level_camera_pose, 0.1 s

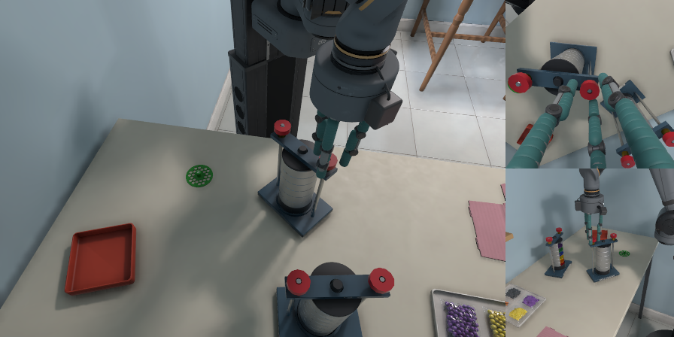R 120 431 330, 0 100 0, 100 0 -1, 41. Base. Camera 657, -2 81 59, 100 2 0
R530608333500600500600500499041 B500500500

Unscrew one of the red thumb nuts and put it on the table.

R530608333500600500588500452041
